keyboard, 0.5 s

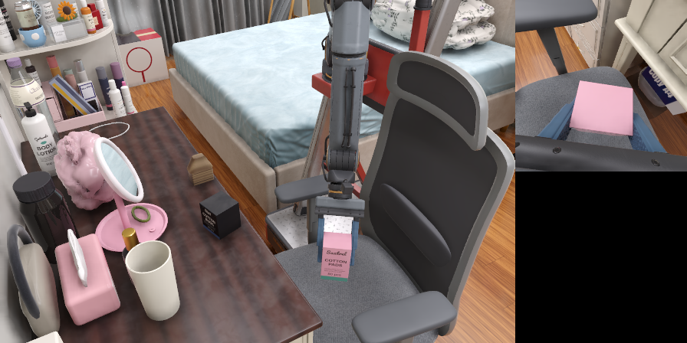R 161 860 801, -12 80 -58, -99 -3 17, 73. Camera 1502, -3 57 82, 100 6 0

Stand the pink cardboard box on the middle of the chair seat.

> d11 f72 w9 l1 x6
